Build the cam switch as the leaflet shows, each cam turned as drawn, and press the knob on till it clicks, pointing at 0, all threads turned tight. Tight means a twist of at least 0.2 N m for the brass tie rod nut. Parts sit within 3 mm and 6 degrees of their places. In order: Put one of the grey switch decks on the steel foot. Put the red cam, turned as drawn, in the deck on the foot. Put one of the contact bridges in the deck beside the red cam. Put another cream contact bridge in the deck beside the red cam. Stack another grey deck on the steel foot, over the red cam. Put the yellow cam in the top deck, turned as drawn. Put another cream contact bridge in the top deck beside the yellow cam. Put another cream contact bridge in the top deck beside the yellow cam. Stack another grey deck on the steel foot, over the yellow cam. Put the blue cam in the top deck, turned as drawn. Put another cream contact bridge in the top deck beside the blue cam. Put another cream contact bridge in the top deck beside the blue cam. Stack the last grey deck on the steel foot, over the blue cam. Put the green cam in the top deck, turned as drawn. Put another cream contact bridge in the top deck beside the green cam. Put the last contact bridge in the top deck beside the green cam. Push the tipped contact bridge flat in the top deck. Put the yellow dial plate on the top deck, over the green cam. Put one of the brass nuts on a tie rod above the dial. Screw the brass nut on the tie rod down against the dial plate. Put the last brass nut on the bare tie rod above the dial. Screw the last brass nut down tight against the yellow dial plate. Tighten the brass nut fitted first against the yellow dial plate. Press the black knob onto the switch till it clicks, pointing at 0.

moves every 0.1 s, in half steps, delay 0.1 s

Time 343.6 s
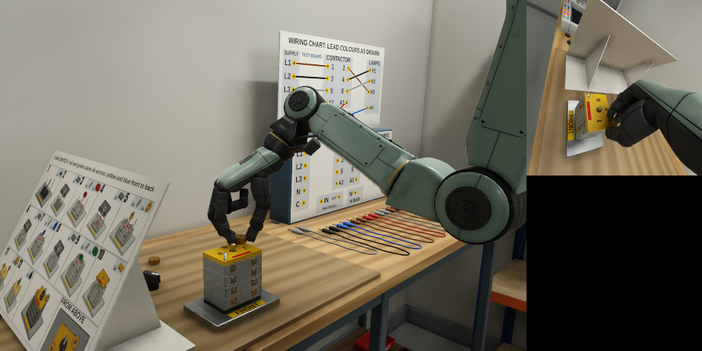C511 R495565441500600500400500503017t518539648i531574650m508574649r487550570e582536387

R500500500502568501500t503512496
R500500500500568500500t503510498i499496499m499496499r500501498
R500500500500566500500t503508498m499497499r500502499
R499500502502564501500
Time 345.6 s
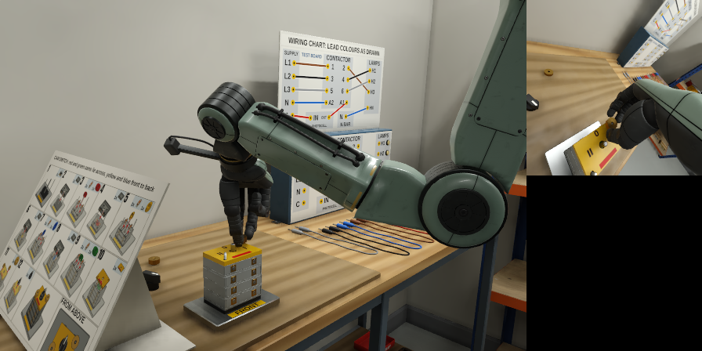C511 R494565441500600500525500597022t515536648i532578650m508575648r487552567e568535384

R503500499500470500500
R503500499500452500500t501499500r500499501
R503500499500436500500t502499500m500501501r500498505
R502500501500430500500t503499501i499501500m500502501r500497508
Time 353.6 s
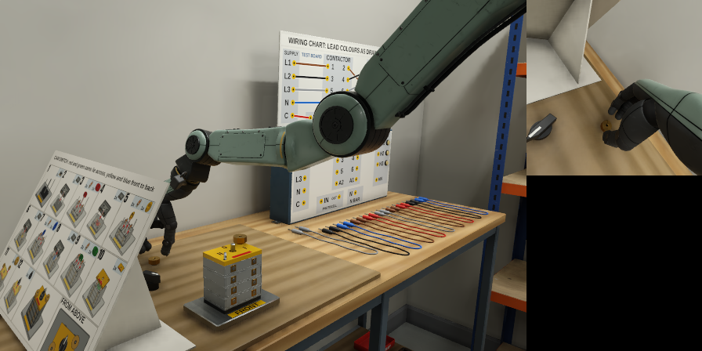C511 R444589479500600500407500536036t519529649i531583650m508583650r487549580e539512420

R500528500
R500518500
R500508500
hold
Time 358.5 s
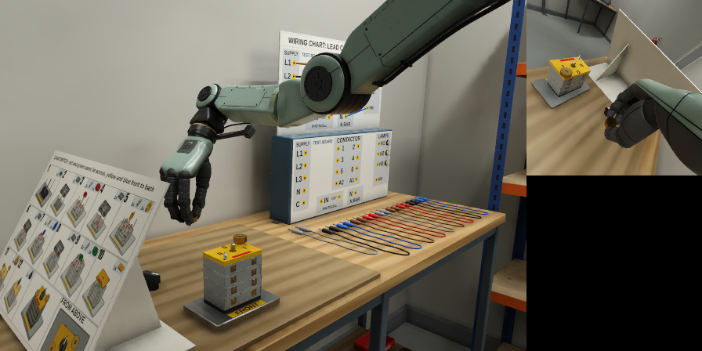C511 R467563468500600501459500409016t519537648i530574650m508571649r486551567e534495437

R513488493498478499500t501509498i499495498m500496498
R506492496500486500500t500505499i500497499m500498499
Rt500503499i500498499m500499499r501500502
Rr501499503
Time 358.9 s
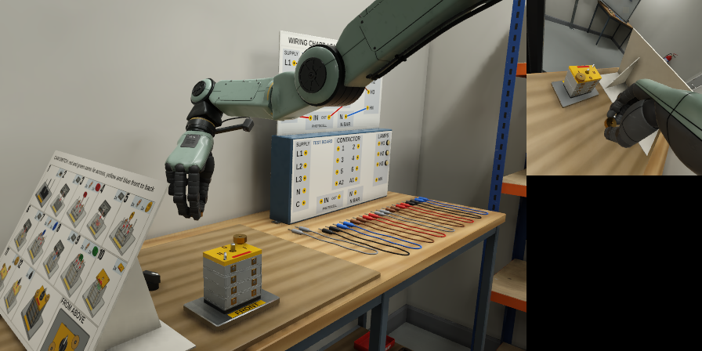C511 R469561467500600501473500404017t519536649i530574650m508571649r486551567e533493437

Rm500499499r500499504
Rt501505499r500499503
Rt501509498i499495499m500497499 B498500500
Rt501511498i499494499m500496499r500500499 B491500500
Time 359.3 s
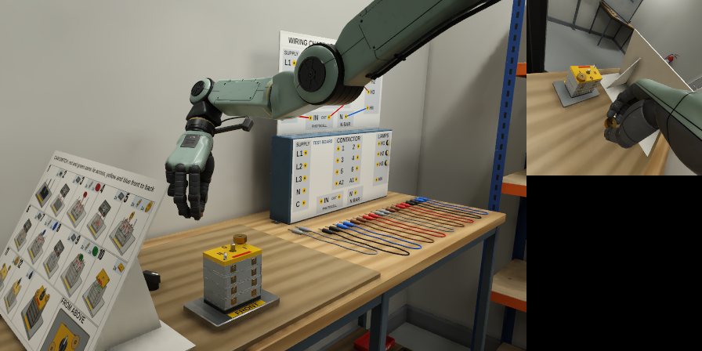C511 R470561467500600501473501404018t519536649i531574649m508571649r486550571e532493437

R503498499m500495498r500501497 B479500500
Rt501509498m500496498 B467500499
Rt500506499i499496499m500497499r500501498 B457500499
Rt500505499i499497499m500499500 B450500499
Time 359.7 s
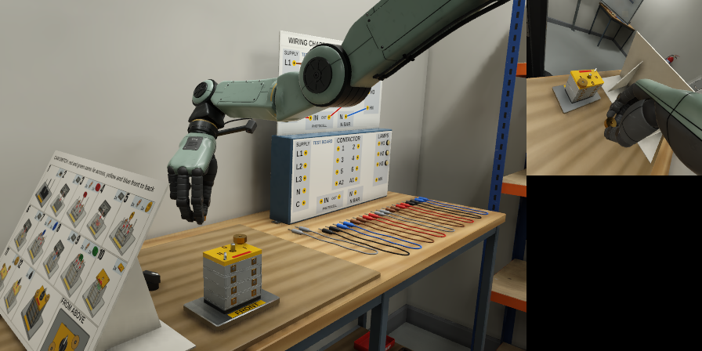C511 R473562461500600500473500404017t519537649i531573650m508571649r486551569e536493430

Rt500504499i500498499r500500501 B446500499
Ri500498499r500499503 B445500498
Rt500504499 B447500499
Rt500503499m500499499r500499503 B452500499
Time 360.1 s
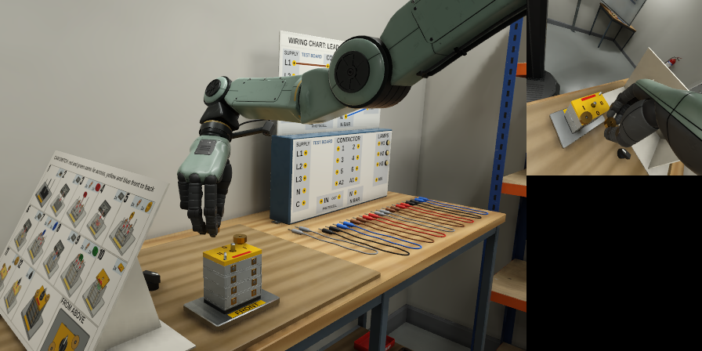C511 R483561436500600501472501404018t519536649i531574650m508571650r486551570e547493403

Ri500499500r500499503 B460500499
Rr500499503 B470500499
Rt501504499i499498499 B482500500
Rt501505499i499496499
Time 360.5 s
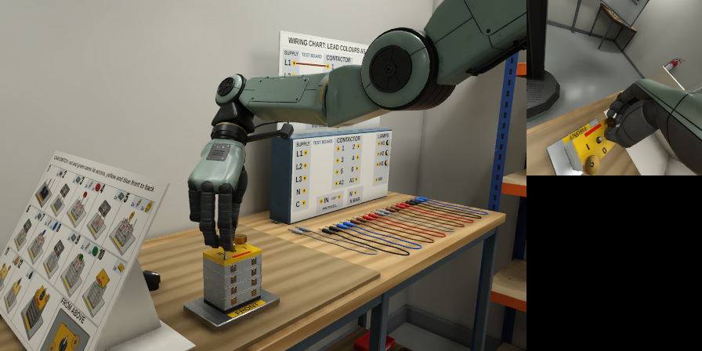C511 R489561422500600501472501404018t519536649i531575650m508572649r486550574e552493392

Rm500498500r500500499
Rt501508498i499495499m500497499r500501497
hold
Rt501506499i500497499r500501497
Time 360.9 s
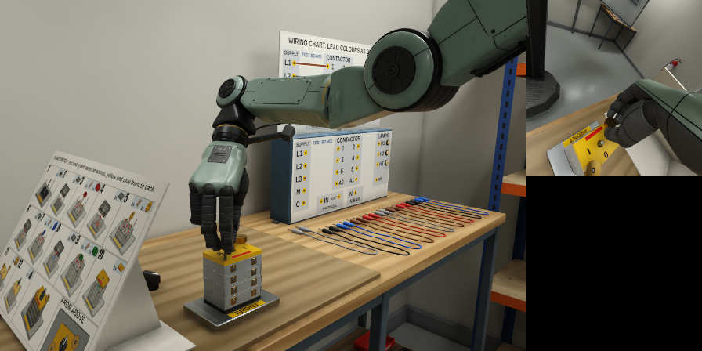C511 R489562422500600500472500404018t520536649i531574650m508571649r486550573e552493390

Rt500505499m500499499
Rt500504499
Rt500504499i499498499m500499500r500500501
Ri499497499r500499502
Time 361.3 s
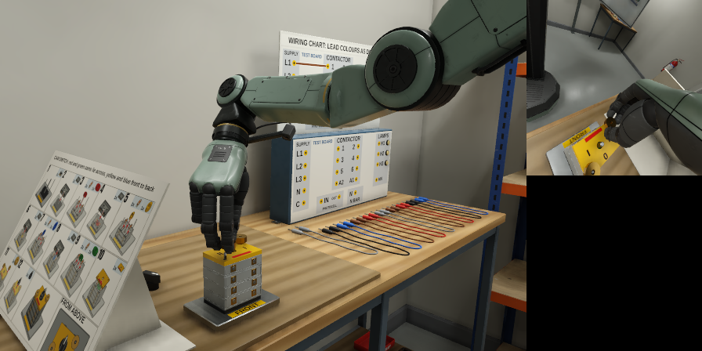C511 R490561421500600501472501404018t519536649i531574650m509571649r486551570e552493390

Rt501505499i499496499
R499498497t501506499m499498499r500499500
R497500496t501505499r500501499
R494502495i500497499
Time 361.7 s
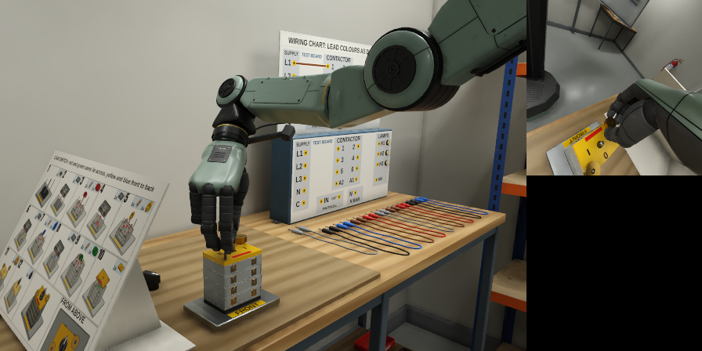C511 R489561421500600501472501404018t519536649i531574650m508571650r486550572e552493390

R495506497t501504499
R498508499m500499500r500499501
R500508500i499497499
R500508500
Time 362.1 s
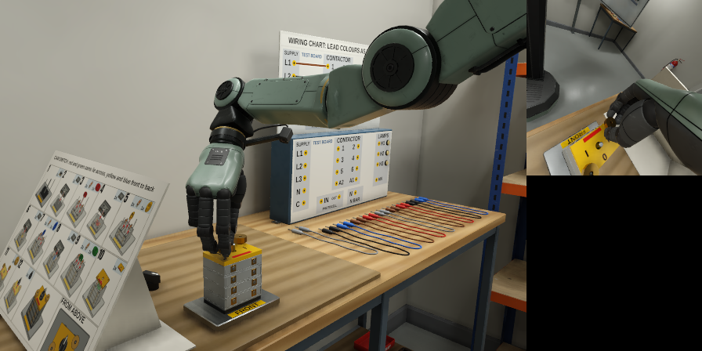C511 R488563420500600501472501404018t520536649i531574650m508571649r486550571e551493390

R500510500
R500510500t500504499
hold
Rt500505499i500496499
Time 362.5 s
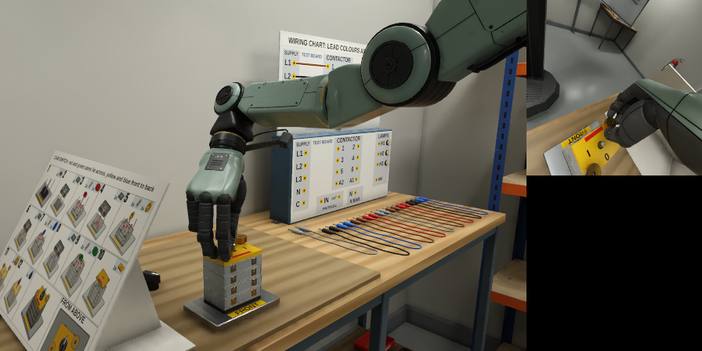C511 R488565420500600501472501404018t520536649i530574650m508571649r486549572e551492391

Rt500507499m500498499r500501499
Rt501506499i499496499r500501498
R502502501500504500500
R505502503500518500500t500504499i499497500m500499500
R507502504500534500500t500503499i500498500r500500501
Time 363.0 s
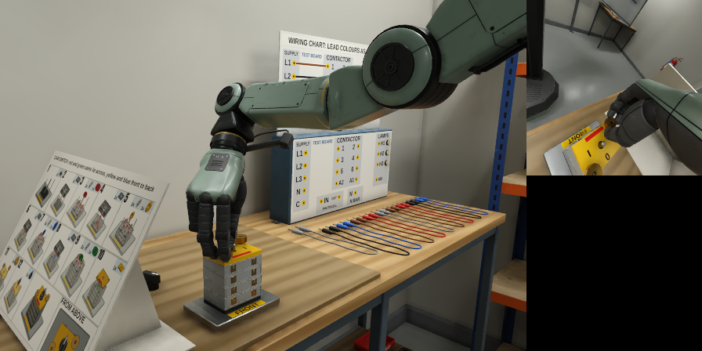C511 R489565420500600501467501406017t519536649i530574650m508571650r486550570e553495390

R506502501500548500500r500499502
R506502501500558500500m500499499
R506502501500566500500t502502500i500498499r500499503
R504502500499570502500
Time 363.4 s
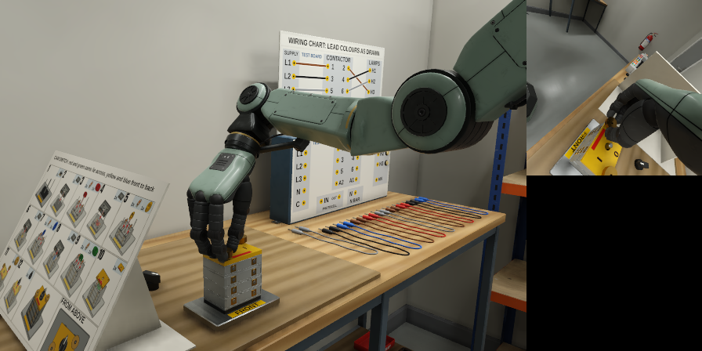C511 R489565421500600501437501423018t518537649i531574650m508573650r486550572e561505385

R503502499499574502500t503503500i499497499m500497499r500500502
R503502499500578500500t502506499i499496499m500494498r500501500
R503500499502578501500r500501498
R503500499502576501500t500504499i499497499m500496499r500501497
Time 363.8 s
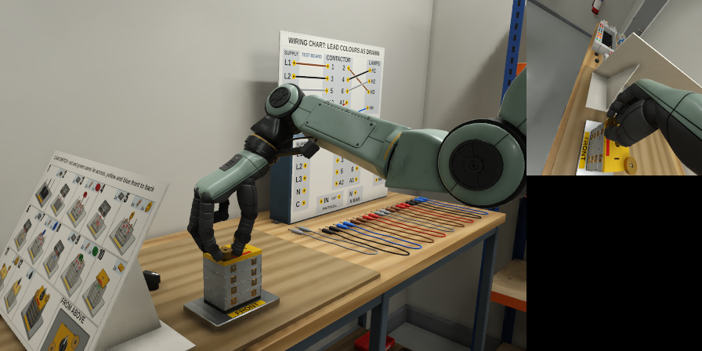C511 R489565420500600500405500469017t520538649i531574650m508573650r486550574e572519373

R502500501502574501500t500502499i499498499m500497499
R502500501502572501500r500499500
R501500498500570500500t500501500i500499500m500498499r500499502
R500500500500568500500t500504499i500496499m500496498
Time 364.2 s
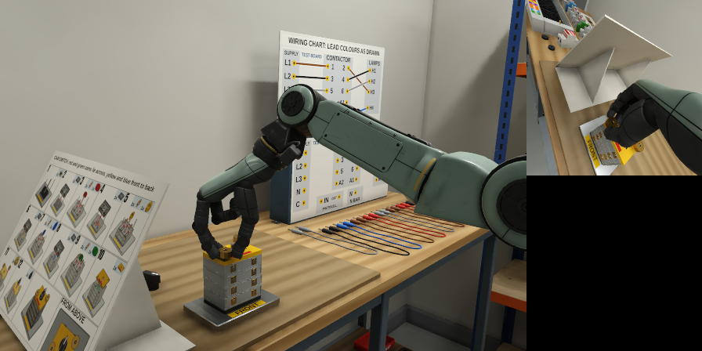C511 R490565420500600500403500523018t520537649i530574650m508573650r486550572e579527361

R500500500502568501500t501508498i499494498m500493497r500501500
R501500498502566501500t501509497r500501497
R501500498503566499500t501508498i499495499
R500500500501566498500t501509498r500501497
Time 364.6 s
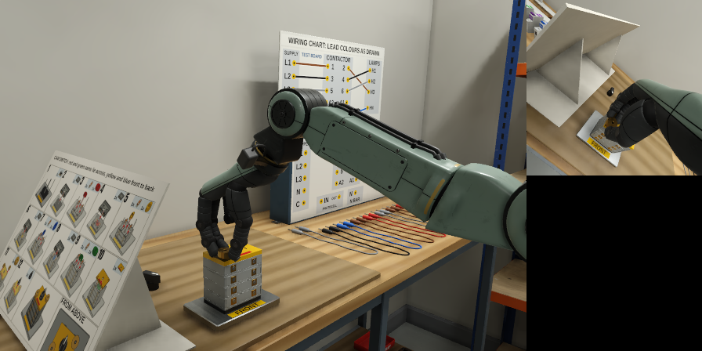C511 R489565420499600500426500568016t520538648i531573649m508572649r486550571e581530353

R500500500500566500500t501512497i499493498m500493497r500501497
R500500500500568500500
R500500500500568500500t501509498i499496499m500495498
R498500499500570500500t501506499i499497499m500496499
